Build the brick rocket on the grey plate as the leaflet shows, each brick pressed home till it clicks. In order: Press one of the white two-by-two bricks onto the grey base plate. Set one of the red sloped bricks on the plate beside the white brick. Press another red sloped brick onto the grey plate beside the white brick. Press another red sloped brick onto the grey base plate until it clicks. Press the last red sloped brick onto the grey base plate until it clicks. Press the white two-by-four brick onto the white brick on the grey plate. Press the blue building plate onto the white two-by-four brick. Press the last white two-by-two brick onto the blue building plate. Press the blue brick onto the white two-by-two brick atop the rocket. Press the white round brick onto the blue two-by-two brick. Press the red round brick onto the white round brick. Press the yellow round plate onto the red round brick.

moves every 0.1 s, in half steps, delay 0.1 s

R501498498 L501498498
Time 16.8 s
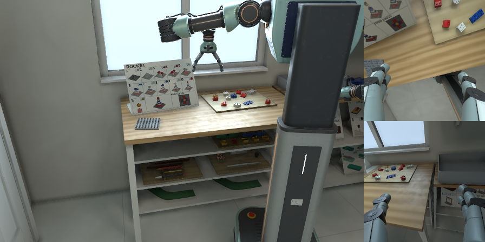C526 R697646631460535585591505541126t500425646i512574647m488574647e727593509 L534614637500600500600500491126t500575645i512426647m488426647e489553572

R501492498 L501492498
R501480498e500482500 L500478497e499474502
R500464497e497464500 L500462497e500458500
R500454497e500456500 L501454498e499448502
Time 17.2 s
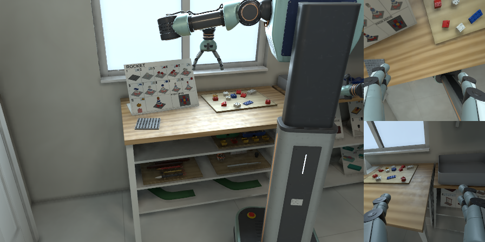C526 R697644631460535585591505541126t500425646i512574647m488574647e728591509 L534612637500600500600500491126t500575645i512426647m488426647e488551573

R500450497e506454499 L500450497e496442502
R501456498e503458500 L500456497e499454502
R501468498e492466501 L501468498e502478497
Re490484500 L501484498e502496497
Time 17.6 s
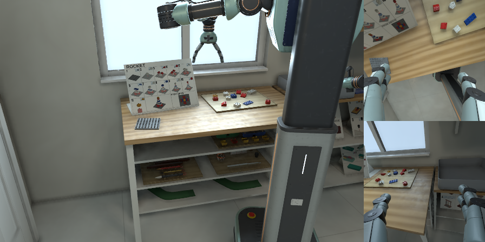C526 R697633630460535585591505541126t500425646i512574647m488574647e728581509 L534601637500600500600500491126t500575645i512426647m488426647e488540573

hold
R500496500
hold
R501498498 L501498498
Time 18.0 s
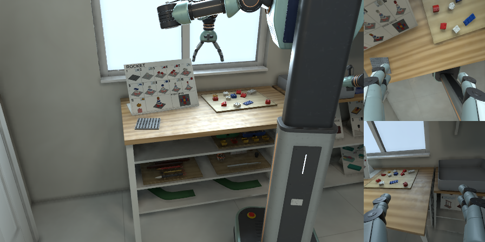C526 R697632631460535585591505541126t500425646i512574647m488574647e727579509 L534600637500600500600500491126t500575645i512426647m488426647e489539572

hold
B501501504
B502502510
B503503517
B504505525
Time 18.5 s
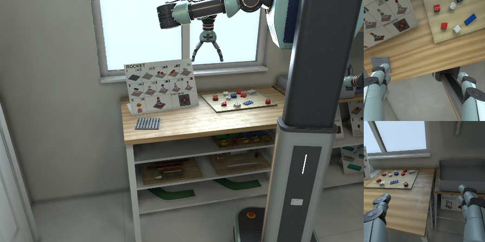C526 R696632631459535584591505542126t500425646i512574647m488574647e727579511 L533600637500600500600500492126t500575645i512426647m488426647e488539571

B506507532
B507508539
B508509545
B509510551
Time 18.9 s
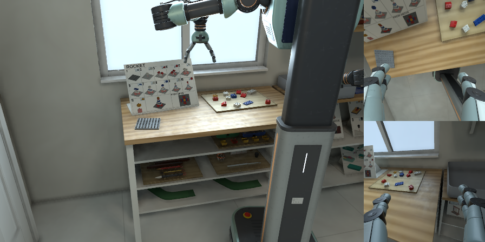C526 R684632641451535580586505551126t500425646i512574647m488574647e726579523 L521600630500600500600500502126t500575645i512426647m488426647e483539561

B510511557
B510512561
B511514567
B512515570
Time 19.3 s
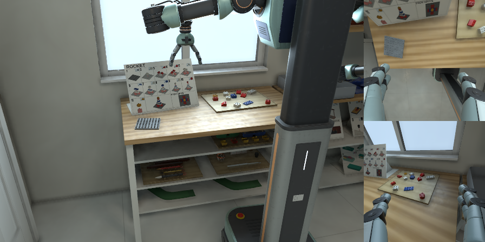C526 R660633654438535570576505565126t500425646i512574647m488574647e723579545 L502600616500600500598500519126t500575645i512426647m488426647e476539541

B513516575
B513516577
B513516579
B513517580
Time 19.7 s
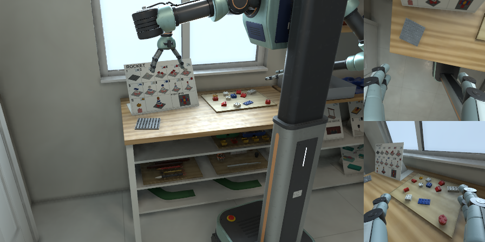C526 R631633664425535557562505578126t500425646i512574647m488574647e712579573 L483600595500600500593500537126t500575645i512426647m488426647e472539513

B514517583
B514517583
B514517584
B514518583
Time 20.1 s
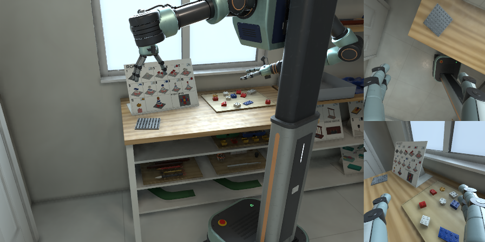C526 R588632668413535534538505592126t500425646i512574647m488574647e693579600 L464600561500600500579500562126t500575645i512426647m488426647e476539483

B513517582
B513516579
B513516576
B512515572
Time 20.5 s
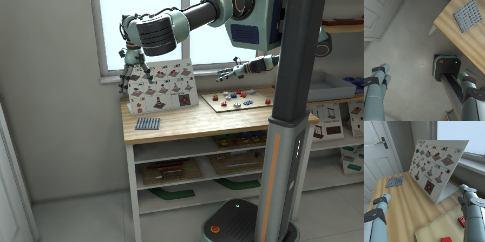C526 R553633662407535514517505598126t500425646i512574647m488574647e668579621 L456600531500600500563500577126t500575645i512426647m488426647e487539454

B511514568
B511513565
B510512560
B509510552
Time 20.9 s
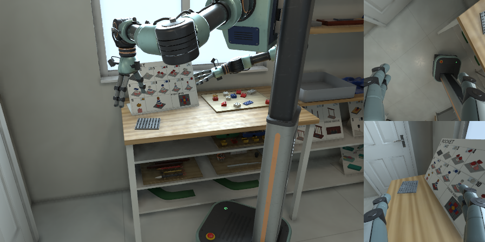C526 R518632648407535491492505600126t500425646i512574647m488574647e643579634 L456600497500600500543500590126t500575645i512426647m488426647e501539432

B508510548
B508509543
B506507535
B505505528
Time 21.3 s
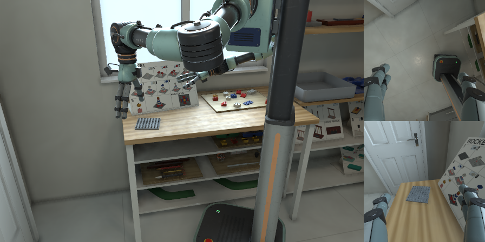C526 R499632635409535477478505597126t500425646i512574647m488574647e624579640 L460600476500600500529500596126t500575645i512426647m488426647e514539419

B504504522
B502503514
B501501506
hold
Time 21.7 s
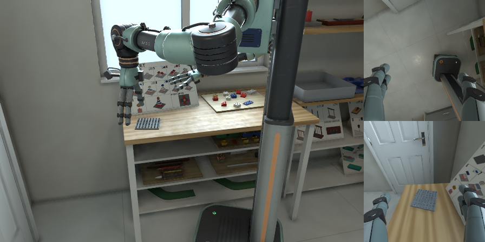C526 R491632628411535472471505596126t500425646i512574647m488574647e615579642 L462600468500600500522500597126t500575645i512426647m488426647e521539414

hold
hold
hold
hold
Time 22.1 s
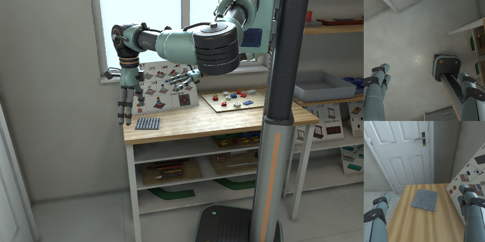C526 R490632628411535471471505596126t500425646i512574647m488574647e615579642 L463600467500600500522500598126t500575645i512426647m488426647e521539414

R524528511505492491500t500506500i500494500m500494500
R547556522510484482500t500512500i500488500m500488500
R562564529514480478500t500511500i500489500m500489500
R566562534517478477500t500509499i500490499m500490499
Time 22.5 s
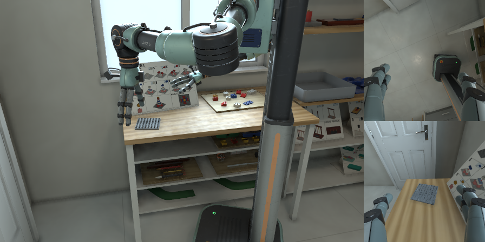C526 R494637629414540469467504594123t500429646i512570647m488570647e615577645 L462600467500600500522500598126t500575645i512426647m488426647e521539414

R564554537518476480500t500507500i500489500m500489500
R565550540520476481500t500506500i500489500m500489500
R565546543520474481500t500506500i500488500m500488500
R567542548521474482500t500507500i500489500m500489500
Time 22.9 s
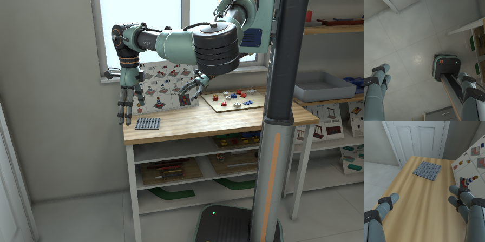C526 R509652638429559461450498587094t500442646i512553647m488553647e614570654 L463600467500600500522500598126t500575645i512426647m488426647e521539414

R562534553521476482500t500507500i500489500m500489500
R563530555521476482500t500508500i500495500m500495500
R563528560520474484500t500509500i500495500m500495500
R562524562520474484500t500509500
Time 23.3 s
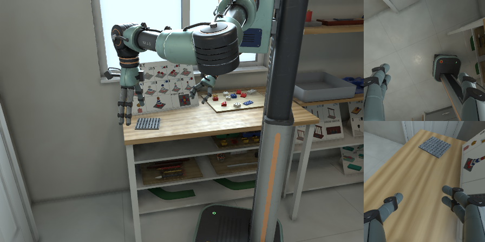C526 R524660649446574459434493574073t500451646i512541647m488541647e612563661 L463600467500600500522500598126t500575645i512426647m488426647e521539414

R560518565520474484500t500500499
R556516568520472484500t500512498i500487498m500487498
R553512570521472487500t500501500i500499500m500499500
R554508576521472487500t500514499i500492499m500492499
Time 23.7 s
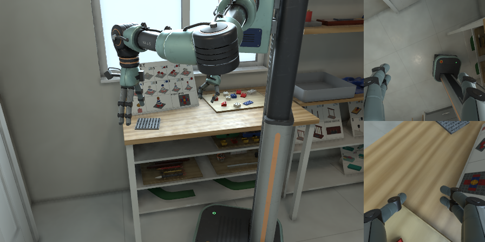C526 R535665662461584461421491560064t500457645i512538647m488538647e608557667 L463600467500600500522500598126t500575645i512426647m488426647e521539414

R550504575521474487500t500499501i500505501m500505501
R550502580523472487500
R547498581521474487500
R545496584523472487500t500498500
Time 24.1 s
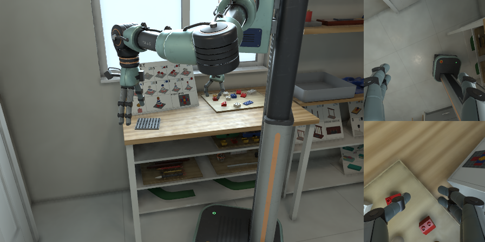C526 R548667681479593470408491538054t500463646i512535647m488535647e605552672 L462600467500600500522500598126t500575645i512426647m488426647e521539414

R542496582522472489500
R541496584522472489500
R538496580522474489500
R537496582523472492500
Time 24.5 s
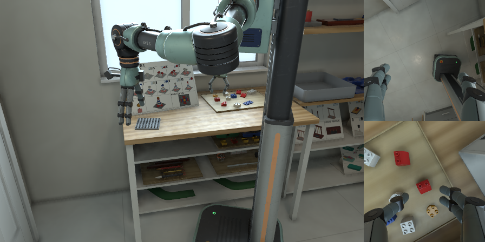C526 R557667700492598483402495517058t500461646i512537647m488537647e602550674 L462600467500600500522500598126t500575645i512426647m488426647e521539414

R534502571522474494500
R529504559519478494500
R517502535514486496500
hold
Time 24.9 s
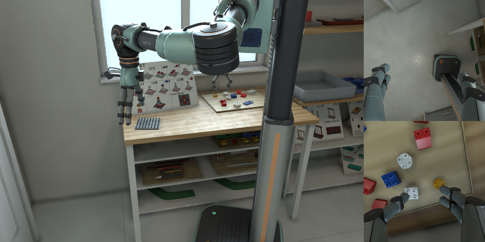C526 R564667716499600497400499497058t500461646i512537647m488537647e600553673 L462600467500600500522500598126t500575645i512426647m488426647e521539414

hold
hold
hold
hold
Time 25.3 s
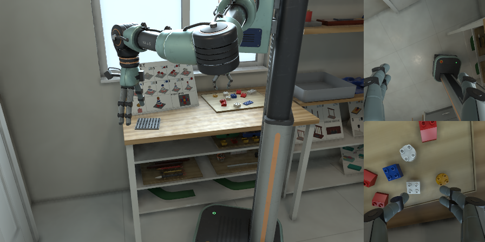C526 R565667718500600500400500495058t500461646i512537647m488537647e600553673 L463600467500600500522500598126t500575645i512426647m488426647e521539414

hold
R503498499
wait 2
R515486497493502501500
R529478498484504500500
R532492499482504499500
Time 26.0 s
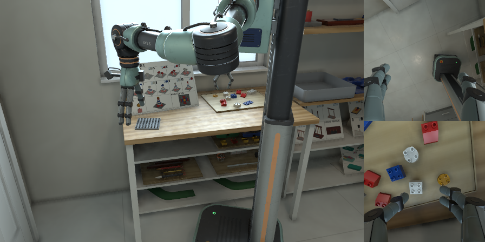C526 R567665717500600496400500496058t500461646i512537647m488537647e600551674 L462600467500600500522500598126t500575645i512426647m488426647e521539414

R529512498482504499500
R516514495488504500500
hold
hold
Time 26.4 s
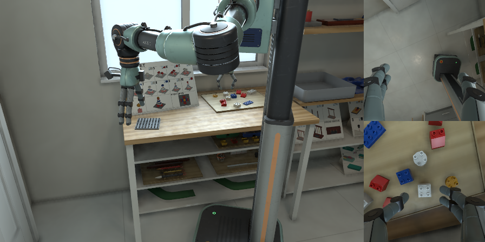C526 R572667717500599486400500499058t500461646i512537647m488537647e599556672 L463600467500600500522500598126t500575645i512426647m488426647e521539414

hold
R501520498t500505500i500495500m500495500
R500540500500498500500
R501542498t500505500i500495500m500495500
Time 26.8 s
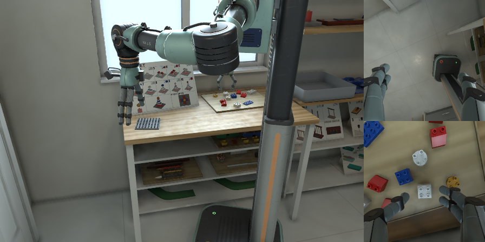C526 R572670717500599486400500499054t500464646i512535647m488535647e599559671 L463600467500600500522500598126t500575645i512426647m488426647e521539414

R501532498t500505500i500494500m500494500
R501516498t500505500i500494500m500494500
Rt500506500i500494500m500494500
R503500499t500506500i500494500m500494500
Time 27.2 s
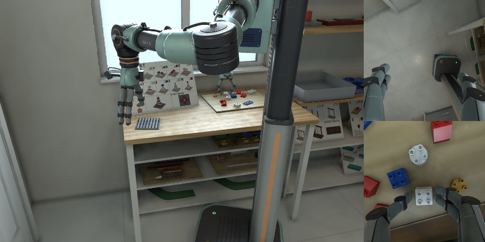C526 R572676717500599486400500498042t500470646i512528647m488528647e594568668 L462600467500600500522500598126t500575645i512426647m488426647e521539414

Rt500506500i500494500m500494500
Rt500506500i500494500m500494500
Rt500506500i500494500m500494500
R500494500t500501499i500498499m500498499
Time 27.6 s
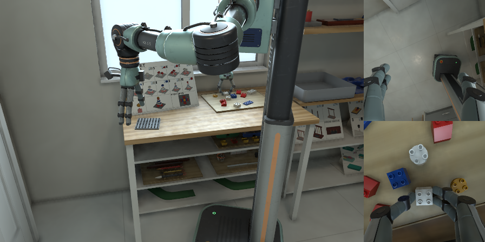C526 R572676717500599486400500498029t500476646i512522647m488522647e594568668 L463600467500600500522500598126t500575645i512426647m488426647e521539414

R500472500t500514495i500489496m500489496
R494450494t500527488i500480492m500480492
R470444472t500535482i500473489m500474489
R443452446t500533482
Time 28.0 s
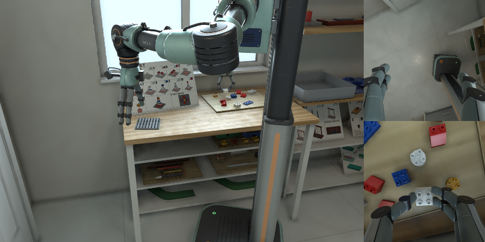C526 R570669716501599486400500498025t500478645i512521646m488521646e598561670 L463600467500600500522500598126t500575645i512426647m488426647e521539414

R429466434i500473488m500473488
R422474430t500532483
R422480430
R424486431
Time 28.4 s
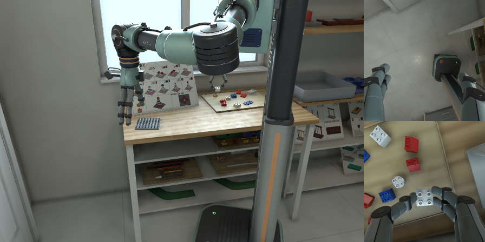C526 R556663703501599486400500498025t500479644i512521646m488521646e599548676 L463600467500600500522500598126t500575645i512426647m488426647e521539414

R422490430
R424492431
R424492431
R422494430
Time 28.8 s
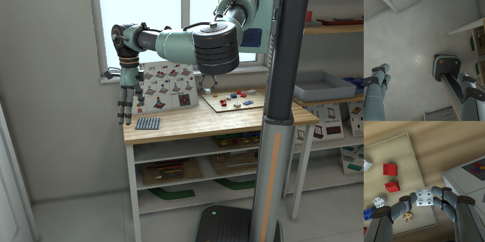C526 R539661688501599486400500498025t500479644i512521646m488521646e598555673 L462600467500600500522500598126t500575645i512426647m488426647e521539414

R422498430
R421498432499498502500
R422498430
R422500430
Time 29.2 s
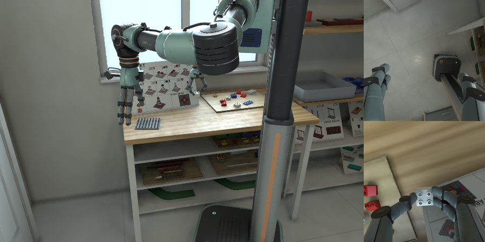C526 R522660673500599486400500498025t500479644i512521646m488521646e594574663 L462600467500600500522500598126t500575645i512426647m488426647e521539414

R424502431
R422502430
R424502431
R424502431
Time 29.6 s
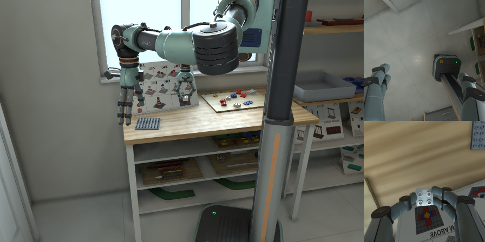C526 R503661656500599486400500497025t500479644i512521646m488521646e581591647 L462600467500600500522500598126t500575645i512426647m488426647e521539414

R422504430
R425506433
R422506430
R424508431
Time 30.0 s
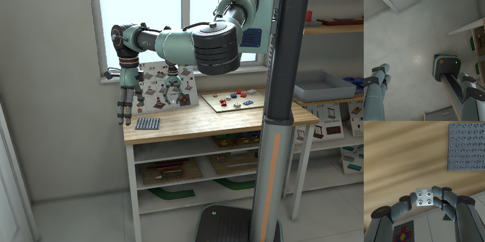C526 R487662642500599486400500497025t500479644i512521646m488521646e564599630 L462600467500600500522500598126t500575645i512426647m488426647e521539414

R426510432
R423510433
R426512434502498501500
R426516434
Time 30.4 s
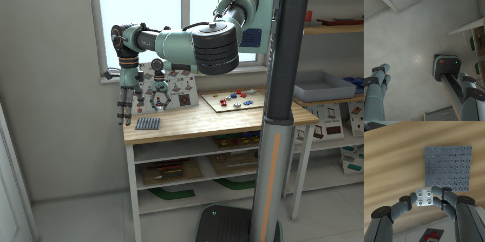C526 R468665625500599486400500497025t500479644i512521646m488521646e547600616 L462600467500600500522500598126t500575645i512426647m488426647e521539414

R428520435
R434524441
R452528458
R476526478
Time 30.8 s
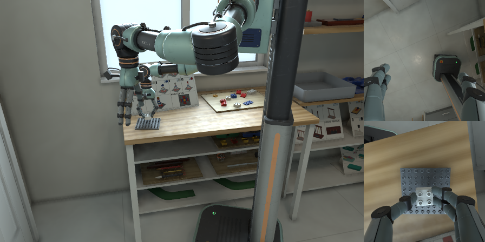C526 R453670611501599486400500496025t500479644i512521646m488521646e530593607 L462600467500600500522500598126t500575645i512426647m488426647e521539414

R493514492
R500504500
hold
hold
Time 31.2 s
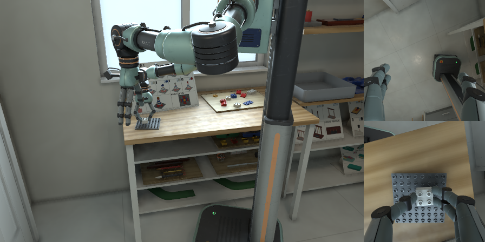C526 R450673609500599486400500496025t500479644i512521646m488521646e525590606 L462600467500600500522500598126t500575645i512426647m488426647e521539413

hold
hold
hold
R503498504
hold
